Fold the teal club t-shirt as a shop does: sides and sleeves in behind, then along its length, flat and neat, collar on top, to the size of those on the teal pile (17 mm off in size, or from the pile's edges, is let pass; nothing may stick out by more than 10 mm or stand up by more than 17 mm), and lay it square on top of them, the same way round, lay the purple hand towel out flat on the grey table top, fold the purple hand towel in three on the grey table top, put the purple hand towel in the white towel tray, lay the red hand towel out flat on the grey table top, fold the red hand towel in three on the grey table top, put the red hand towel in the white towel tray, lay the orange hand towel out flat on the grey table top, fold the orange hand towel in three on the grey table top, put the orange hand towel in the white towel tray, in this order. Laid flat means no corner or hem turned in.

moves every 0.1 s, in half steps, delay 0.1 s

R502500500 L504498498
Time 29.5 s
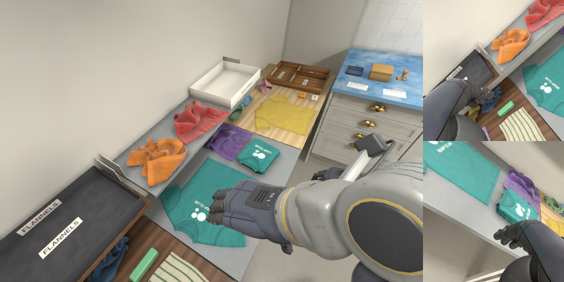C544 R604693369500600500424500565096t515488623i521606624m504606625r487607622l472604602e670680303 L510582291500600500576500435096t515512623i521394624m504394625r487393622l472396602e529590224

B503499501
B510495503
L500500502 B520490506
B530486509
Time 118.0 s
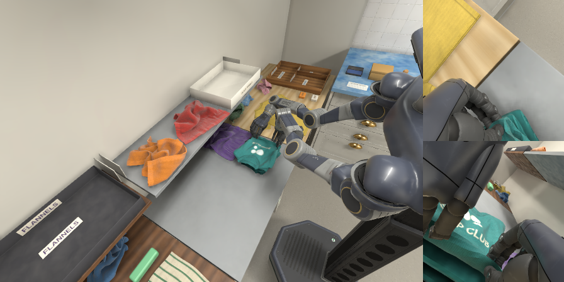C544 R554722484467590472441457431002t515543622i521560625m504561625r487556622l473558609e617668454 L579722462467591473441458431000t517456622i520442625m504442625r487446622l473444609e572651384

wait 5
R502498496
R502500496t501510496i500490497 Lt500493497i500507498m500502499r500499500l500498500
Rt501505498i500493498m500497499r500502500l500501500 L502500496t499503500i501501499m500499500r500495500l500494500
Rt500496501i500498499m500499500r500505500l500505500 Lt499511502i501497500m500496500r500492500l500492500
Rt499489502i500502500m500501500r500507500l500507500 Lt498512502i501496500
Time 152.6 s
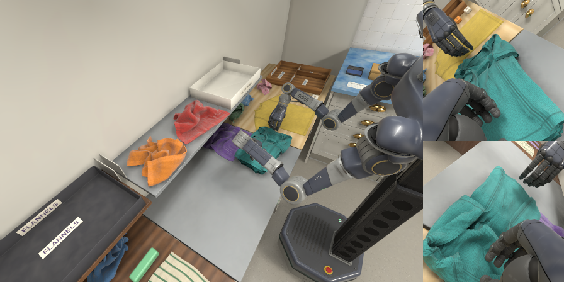C544 R588721499500600500440500420020t515530624i521565626m504564625r487565621l472567609e649684467 L542716439500600500435500424030t515476624i521431625m504431625r487430622l472428610e567676361

R498528496 L496528500
R500526498 L498524498
R500524496 L500522498
R502520498 L500518498
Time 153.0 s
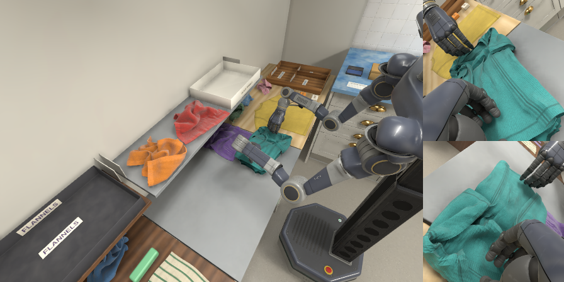C544 R587728498500600499440500420020t515529624i521564625m504564625r487565621l472567609e650684466 L541723439500600500435500424030t515476624i521431625m504431625r487430622l472428610e568676362

R502518498 L502514498
R502516500 L502514500
R502516498 L502514500
R502514498 L502510498t500498500i500501500m500501500r500506500l500506500e494496498
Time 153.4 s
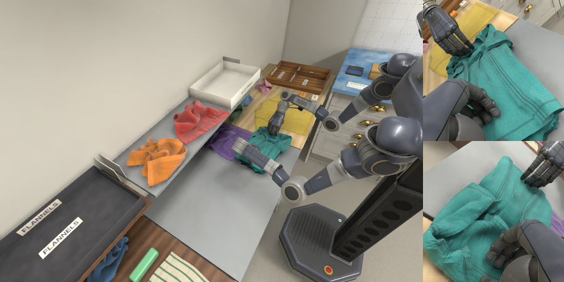C544 R587731498500600499440500420020t515529624i521564625m504564625r487565621l472567609e650685465 L541725440500600500435500424030t515476624i521431625m504431625r487430622l472428610e568677362

R500510498 L502508498t501494499i500503499m500502499
R500504500i500501500r500498501l500497500 L500506498t501491498i500504499m500502499
Rt500504499i500499500m500499500r500495501l500495500 Lt500494499l501502499
Rt501509498i500496499m500498499r500495500l500495500 Lt500498500
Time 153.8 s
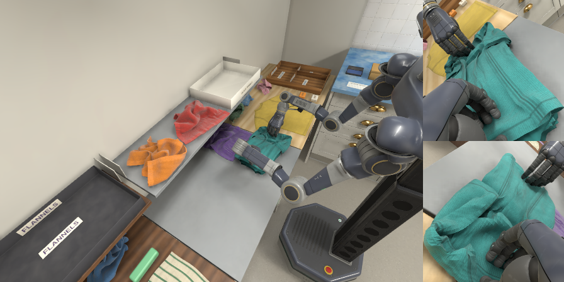C544 R587733498500600500440500420018t515531623i521564625m504564625r487562622l472564609e650684465 L541727440500600500435500424020t516469623i521434624m504433624r487436622l472434609e568676361

Rt501510497i500495498 Lt500502501i500500501m500500501r500501500l500501500
Rt500507498i500496499m500498499 Lt500503501r500502500l500501500
Rt500502500i500499500m500499500r500499500 Lm500501501l500502500
Rt500498501 Lr500502500l500502500
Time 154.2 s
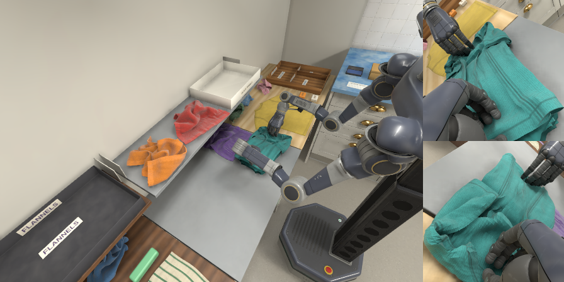C544 R587733498500600500440500420007t516538622i521560624m504562624r487559622l472562609e650684465 L541727440500600500435500424023t515471624i521434625m504434625r487438622l472436609e568676361

R502500500i500501501r500499500l500499500 Li500501500r500502500l500502500
Rt500497501m500500501r500498500l500498500 Lm500501500
Rt499496502i500501501
hold
Rm500499500r500499500l500499500 Lr500501500
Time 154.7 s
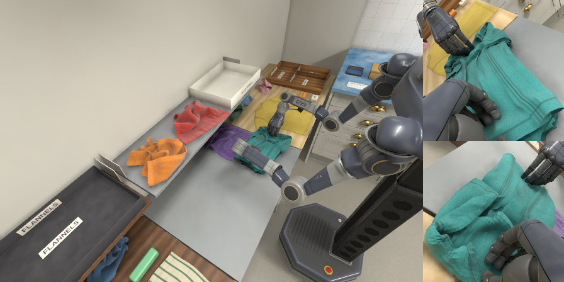C544 R587733498500600500440500420013t515534624i521562625m504561625r487557622l472559609e650684465 L541727440500600500435500424022t515472624i521435625m504434625r487439622l472437609e568676361

Rr500498500l500498500
Ri500499500m500499500 Ll500501500
hold
R502500498 L500502498
Rr500501500 Lt500501500r500499500l500499500
Rt500499500i500501500m500501500r500504500l500504500 Li500499500m500499500r500496500l500496500
Rr500505500l500505500 Lt500501501i500501500m500501500r500495500l500495500
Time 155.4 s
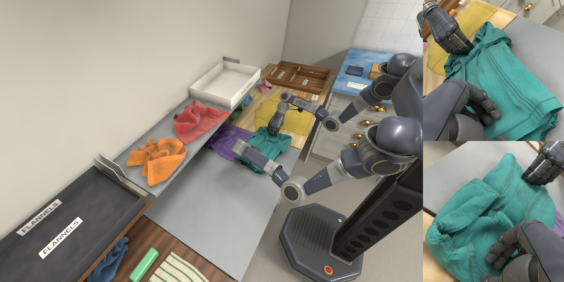C544 R587733498500600500440500420012t515533624i521561625m504561625r487556622l472558609e650684465 L541727439500600500435500424023t515472624i521435625m504434625r487439622l472437609e568676361

Rr500505500l501505500 L502500498t500497500r500501500l500501500
Lt500492498i500504499m500503499
Lt501487497i500507498m500504499r500505500l500504500
Rt500501500r500499500l500499500 Lt500493498i500505499m500503499
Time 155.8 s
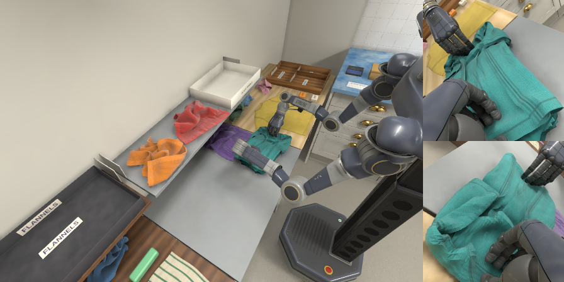C544 R587733498500600500440500420014t515533624i521562625m504562625r487562621l473563609e650684465 L541727439500600500435500424016t515468623i521437625m504436625r487439622l472437609e568676361

Rt500504500i500499500m500499500r500495500l500495500 Lt501492498i500505499m500503499
Rt501509498i500496499m500498500 Lt501493498i500504499m500503499l500502500
Rt501514496i500493498m500496499r500496500 Lt500495499r500501500
Rt501511496r500497500l500498500 Lt500499500m500502500r500502500l500502500
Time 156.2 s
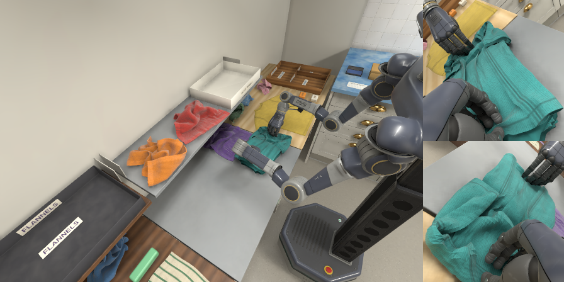C544 R587733498500600500440500420006t516539623i521559625m504560625r487557622l473559609e650684465 L541727439500600500435500424002t516458621i521442624m504440624r487441622l472439609e568676361

Rt501508497i500495499m500497499l500498500 Lt500496499i499504499m500502500l500502500
Lt500495498i499505499m500502500r500502500
Rt501505498i499496499m500498499r500499500 Lt501494498m500503500
Rt501506498i499495498m500498499r500499500l500499500 Lt501494498i500506499r500502500l501501500
Lt501493498l501502500
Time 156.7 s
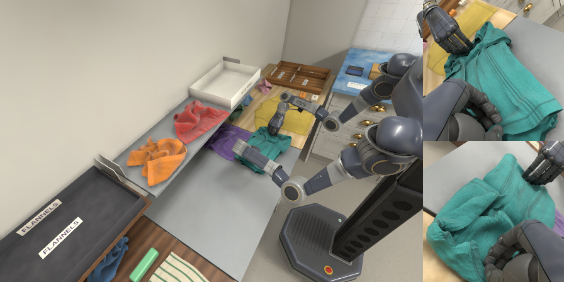C544 R587733498500600500440500420000t516546621i521556624m504556624r487555622l473557609e650684465 L541727439500600500435500424000t516458621i520443624m504442624r487443622l472442609e568676361

Li500507498m500503499r500502500
Rt501506498i500494498m500499500r500499500l500499500 Lt501492498r500502499l500502500
Lm500503499
Rt500495503i500499501m500499502r500495500l500495500 Lt501492497i500508497m500503499r500502500l500502500
Rm500499502r500495500l500495500 Lt501492497
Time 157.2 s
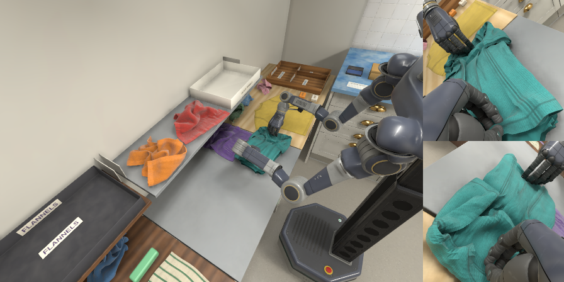C544 R587733498500600500440500420000t515547621i521556624m504555623r487553622l472555609e650684465 L541727439500600500435500424000t516457622i521443625m504444624r487446621l473444609e568676361

Rt500497503i500497501m500498502r500495500l500494500
Rt500501501i500495500m500496500r500497500
Rt500503501i500495500m500495500 Lm500503499
Rt500504500i500493499m500494500
